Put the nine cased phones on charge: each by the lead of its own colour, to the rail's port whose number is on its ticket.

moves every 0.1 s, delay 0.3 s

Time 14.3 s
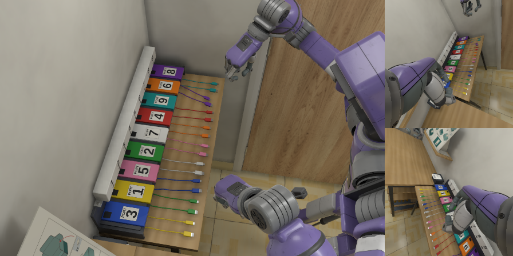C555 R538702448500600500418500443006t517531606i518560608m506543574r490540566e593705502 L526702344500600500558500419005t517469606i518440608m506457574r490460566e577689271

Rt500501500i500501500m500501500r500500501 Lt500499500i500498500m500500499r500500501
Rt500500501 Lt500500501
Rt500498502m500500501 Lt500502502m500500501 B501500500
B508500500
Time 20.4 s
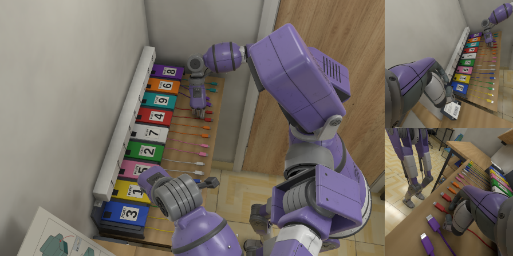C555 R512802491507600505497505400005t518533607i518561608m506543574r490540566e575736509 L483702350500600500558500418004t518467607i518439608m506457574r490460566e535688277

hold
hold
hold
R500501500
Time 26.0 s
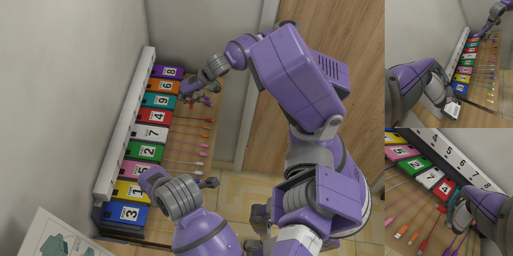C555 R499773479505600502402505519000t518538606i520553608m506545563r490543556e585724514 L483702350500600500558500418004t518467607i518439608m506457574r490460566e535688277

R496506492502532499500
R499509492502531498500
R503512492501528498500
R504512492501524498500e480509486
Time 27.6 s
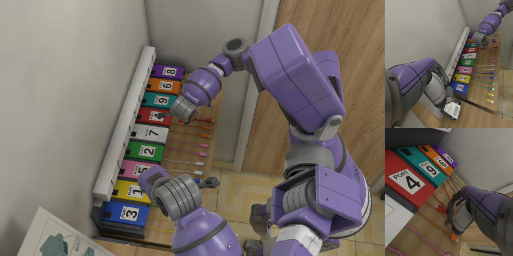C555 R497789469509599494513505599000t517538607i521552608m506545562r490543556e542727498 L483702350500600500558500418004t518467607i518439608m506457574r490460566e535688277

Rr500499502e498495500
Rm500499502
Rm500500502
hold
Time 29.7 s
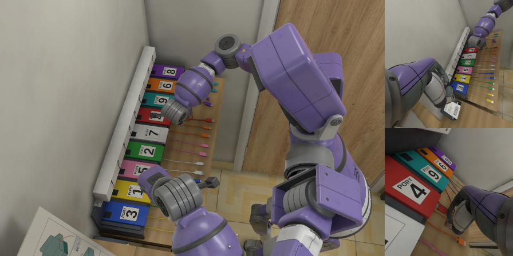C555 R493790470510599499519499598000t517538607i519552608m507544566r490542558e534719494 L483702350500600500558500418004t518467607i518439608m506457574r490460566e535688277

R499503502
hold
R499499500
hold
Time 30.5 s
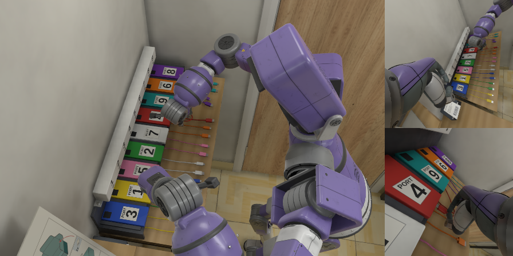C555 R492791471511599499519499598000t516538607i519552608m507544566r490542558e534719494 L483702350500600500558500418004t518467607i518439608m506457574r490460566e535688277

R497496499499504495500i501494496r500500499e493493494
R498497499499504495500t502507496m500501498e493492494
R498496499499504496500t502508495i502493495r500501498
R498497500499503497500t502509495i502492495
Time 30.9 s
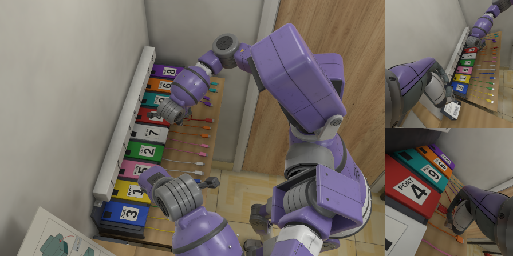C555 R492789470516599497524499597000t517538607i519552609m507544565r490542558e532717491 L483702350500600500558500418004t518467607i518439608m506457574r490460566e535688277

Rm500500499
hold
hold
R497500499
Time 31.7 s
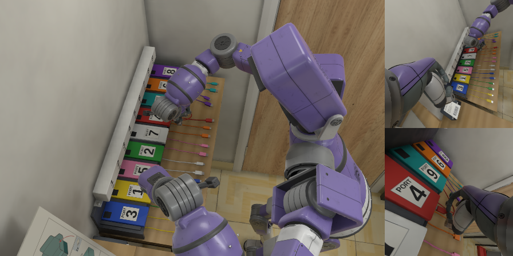C555 R492788470521598495528499596000t517538607i524552609m507545563r490543556e530716490 L483702350500600500558500418004t518467607i518439608m506457574r490460566e535688277

R492500500t505515491i502486490e495494496
R492500501t505515491e496495496
R491500502500500501500
R491499502
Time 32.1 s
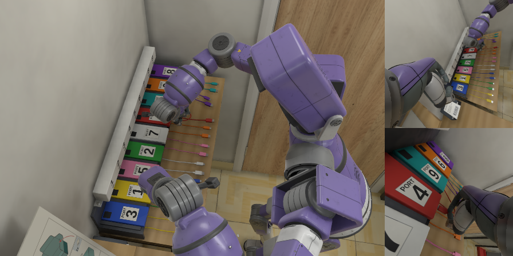C555 R491788469521598496527498596000t514539607i519552609m507545563r490543556e528713488 L483702350500600500558500418004t518467607i518439608m506457574r490460566e534689277

R490499501
R488499502
R487499502
R486499502t507515490i504484488
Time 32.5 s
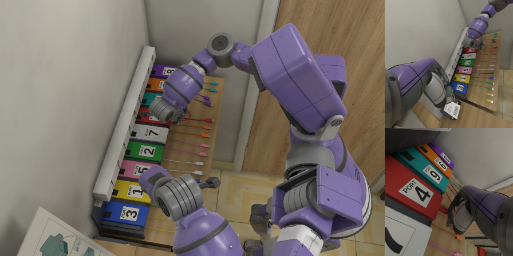C555 R490788470521598496527498596000t513540607i519553609m507545563r490543556e527713488 L484702350500600500558500418004t518467607i518439608m506457574r490460566e535688277

R484499503
R482499503
R497501500500500500500
hold
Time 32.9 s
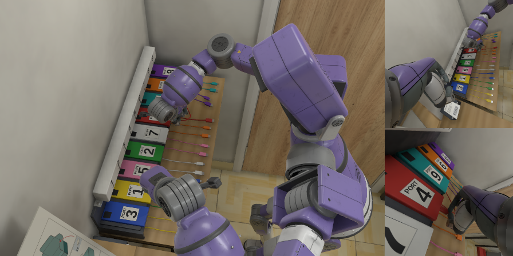C555 R489789470521598496527498596000t514540607i518554610m507545563r490543556e527713487 L484702349500600500558500418004t518467607i518439608m506457574r490460566e535688277

hold
hold
hold
hold
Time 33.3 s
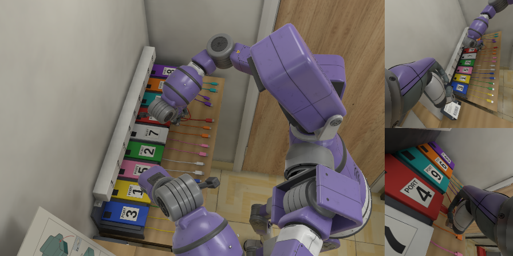C555 R489789469522598496527498596000t515540607i519554610m507545563r490543556e527714487 L483702350500600500558500418004t518467607i518439608m506457574r490460566e534688277

R498501501
R501500500e499494501
R502500500e499494500
hold
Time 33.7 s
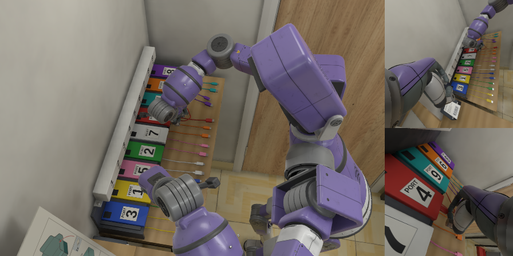C555 R489789469521598496527498596000t515540607i519553610m507545563r490543556e527714487 L483702350500600500558500418004t518467607i518439608m506457574r490460566e535688277

Rt503512493i503487491
R501501500500500499500t502508496i502491494m500500499
hold
hold
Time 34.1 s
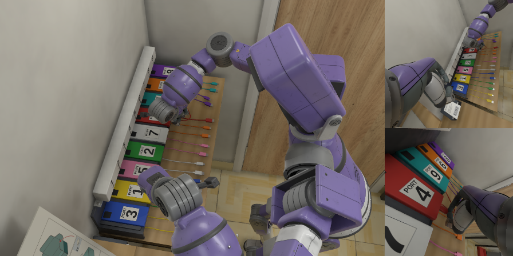C555 R490789469521598496527498596000t516540607i519553610m507545563r490543556e527712488 L483702350500600500558500418004t518467607i518439608m506457574r490460566e535688277

Rt502504497i501495495m500499503r500499502
Rt502498498i500502497m500498507r500499505
Rt501494499i499507498m500499507r500497509
Rt501493500i499508499m500500509
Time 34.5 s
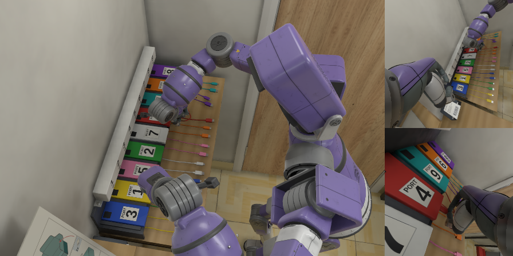C555 R490789469522597496527498596000t516539607i519553610m507545562r490543556e527712487 L483702350500600500558500418004t518467607i518439608m506457574r490460566e535688277

Rt501494501r500499505
Ri500502500
Rt500500501r500500501
Rt500501500
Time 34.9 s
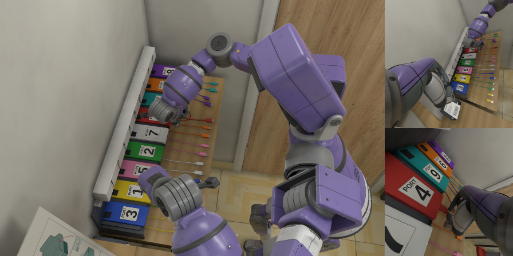C555 R490789469522597496527498596004t517533606i518561608m507543573r490540565e527712487 L483702350500600500558500418004t518467607i518439608m506457574r490460566e535688277

hold
R500499500
R500497500
R500494500500499500500e499491500
R500489498500496501500e498484500
R500484496500492501500e500483502
R502481492499483501500e503483505
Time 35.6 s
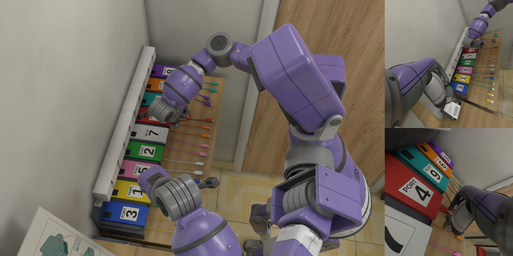C555 R490788469522597496527498596004t518533606i518561608m507544574r490540566e527711487 L483702350500600500558500418004t518467607i518439608m506457574r490460566e535688277

R503479488499474502500
R503478485499466503500
R504476482499461503500
R504477481498459503500e513479513
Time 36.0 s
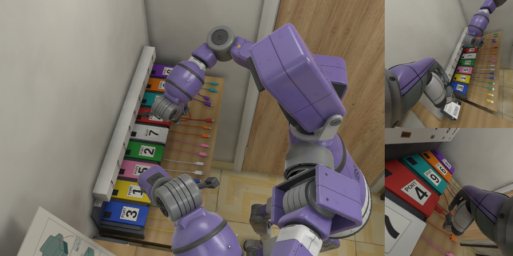C555 R490782468521598499513499599004t518533606i518561608m507544574r490540566e527705489 L483702350500600500558500418004t518467607i518439608m506457574r490460566e535688277

R504481482497459502500e516481515
R504485482497458502500e520490519
R504490483497458502500e522496519
R503495483496458501500e525497521
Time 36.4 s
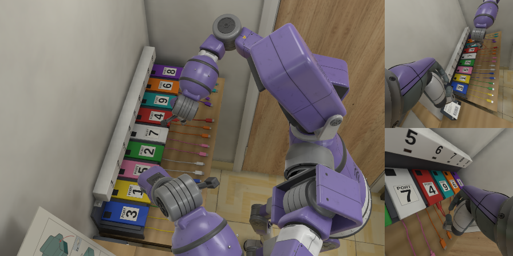C555 R492771460514599508452500588004t518533606i518561608m507544574r490540566e533695495 L483702350500600500558500418004t518467607i518439608m506457574r490460566e535688277

R503498483495458501500e528498521
R504500483495459500500e528500519
R504500483496458500500e527500516
R505502483496457499500
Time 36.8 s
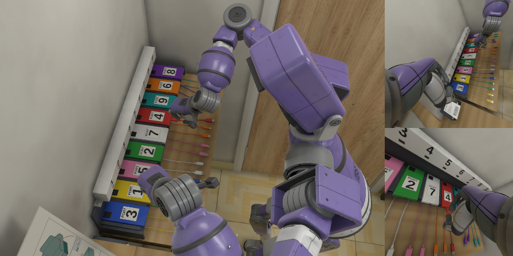C555 R493768452506599509409502542004t518533606i518561608m507544574r490540566e544693503 L483702350500600500558500418004t518467607i518439608m506457574r490460566e534689277

R505505483496458498500
R505512483496458497500e510506506
R504517483496459497500e500507501
R503523484496461497500e490504495
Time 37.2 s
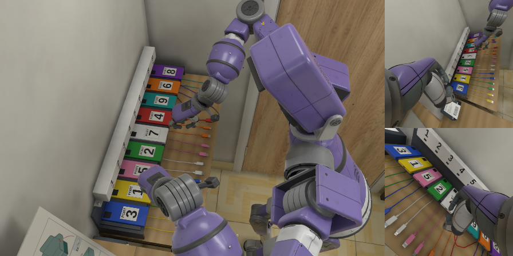C555 R495768444502600506402503480004t518533606i518561608m507544574r490540566e553693509 L483702350500600500558500418004t518467607i518439608m506457574r490460566e535688277

R502525486497465497500e480499489
R501526486498467497500e477507487
R501527486499467498500e481527490
R501527487499468498500e482533489
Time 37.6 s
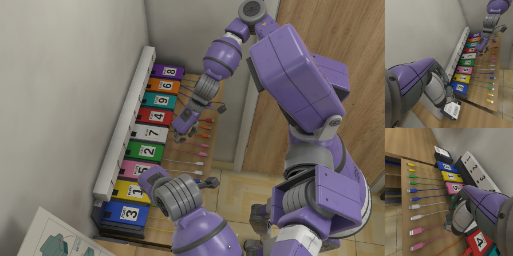C555 R497776437503600503430504428004t518533606i518561608m507544574r490540566e549694507 L483702350500600500558500418004t518467607i518439608m506457574r490460566e535688277

R503530490499473498500e483531488
R502526491499480499500
R502520495500489499500
R501514498500495500500
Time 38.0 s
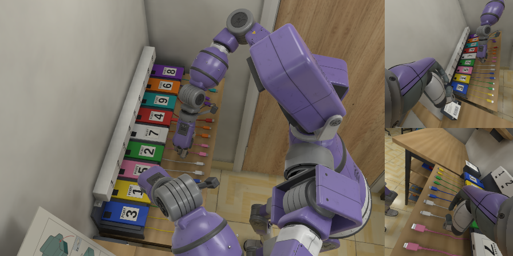C555 R497786432506600504466505406004t518533606i518561608m507544574r490540566e543703504 L483702350500600500558500418004t518467607i518439608m506457574r490460566e534689277

R500508500
hold
hold
hold
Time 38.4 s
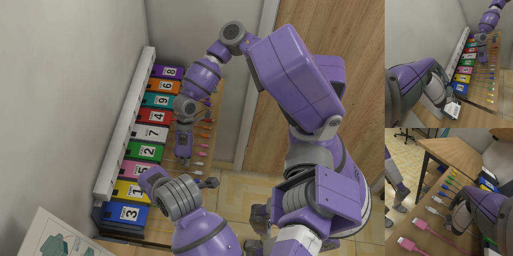C555 R498796429506600504485505401004t518533606i518561608m507544574r490540566e539711500 L483702350500600500558500418004t518467607i518439608m506457574r490460566e534689277

hold
R501501500
R503502500
R507505499500499499500
R510507499
R510509499
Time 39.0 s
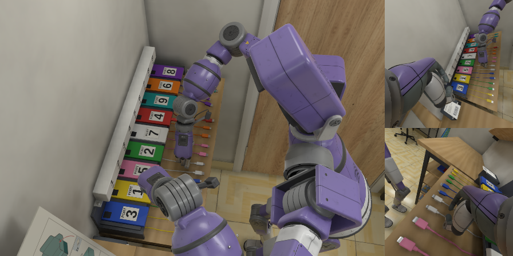C555 R498796429506600504485505401004t518533606i518561608m507544574r490540566e539711500 L483702350500600500558500418004t518467607i518439608m506457574r490460566e534689277

R509509499
R506510500
R503509500
R500507500
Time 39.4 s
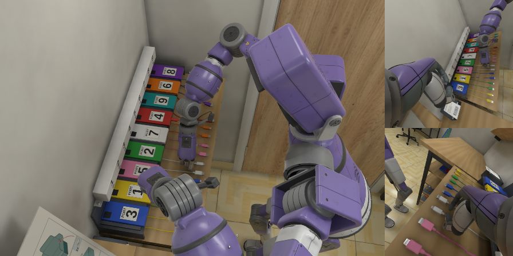C555 R502799429507600504486505401004t518533606i518561608m507544574r490540566e540713500 L483702350500600500558500418004t518467607i518439608m506457574r490460566e534689277

R500504500
hold
hold
hold
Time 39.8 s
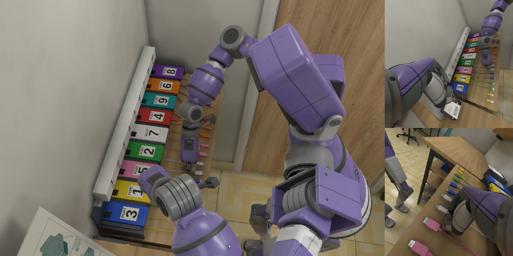C555 R503803429507600504486505401004t518533606i518561608m507544574r490540566e540715500 L483702350500600500558500418004t518467607i518439608m506457574r490460566e534689277

Rt500502500i500498501
Rt500504500i500496501
Ri500496500
Rt500503500i501495500
Ri501495500
Ri501495500
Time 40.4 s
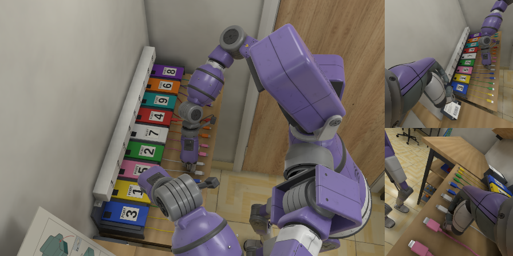C555 R503803429507600504486505401001t518535606i518559608m507544574r490540566e540715500 L483702350500600500558500418004t518467607i518439608m506457574r490460566e534689277

R500501500t499502500i500496500
R500502500t500499499i500499499
Rt500504498i500496498m500500498r500500498
Ri501496498m500500497r500500497
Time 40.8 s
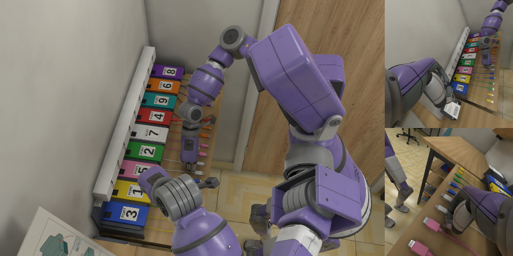C555 R503803429507600504486505401000t518537607i519554608m507544574r490540566e540715500 L483702350500600500558500418004t518467607i518439608m506457574r490460566e534689277

hold
Rm500500497r500500497
Rm500500497r500501498
Rr500501498
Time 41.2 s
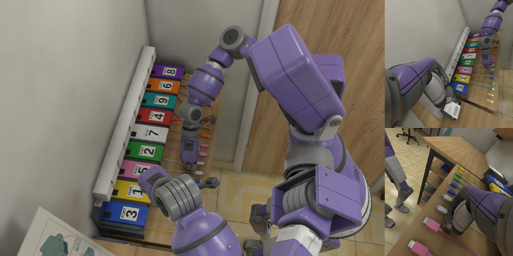C555 R503803429507600504486505401000t517537606i519553607m507544572r490540564e540715500 L483702350500600500558500418004t518467607i518439608m506457574r490460566e534689277

R500502501
hold
R500502500501499500500
hold
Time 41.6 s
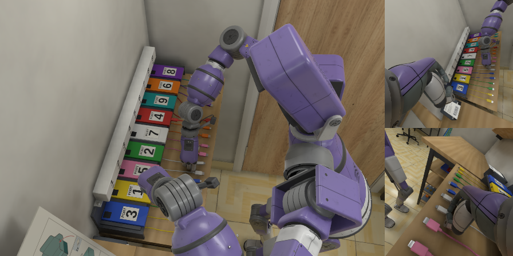C555 R503803429507600504486505401000t518538606i520553607m507544568r490541561e540715500 L483702350500600500558500418004t518467607i518439608m506457574r490460566e534689277

hold
R500500501
R501499501t500505497i500495498m500500498r500501498
R501496500t500504498i500496498
